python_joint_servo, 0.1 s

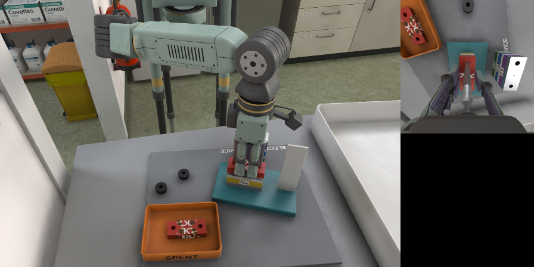R joints 30 112 -83 86 -69 98 -18, 743 152 99, 0 0 -100, -97 23 0, 31. Torso joints 587. Base. Camera 1163 66 559, -74 -2 -67, -1 100 -2
arm.servo_j([0.517, 1.953, -1.452, 1.498, -1.197, 1.710, -0.314])
arm.gripper.move(0.031)
torso.move(0.587)
base.move(0.000, 0.000, 0.000)

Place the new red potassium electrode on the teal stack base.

arm.servo_j([0.521, 1.944, -1.460, 1.510, -1.204, 1.698, -0.310])
arm.gripper.move(0.020)
